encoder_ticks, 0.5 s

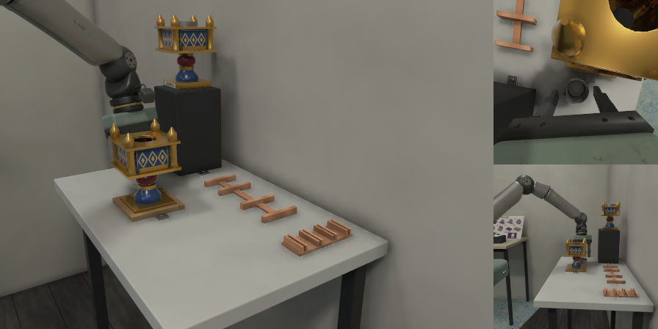R joints -48 45 -22 85 1 58 105, 552 271 50, 7 -25 -97, -97 -26 0, 67. Torso joints 499. Base. Camera 230 -583 357, 55 77 -32, 82 -57 1
1506,2555,1798,3010,2058,2702,3247,67,499,0,0,2048

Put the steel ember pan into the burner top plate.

1507,2565,1800,3014,2061,2687,3250,68,499,0,0,2048
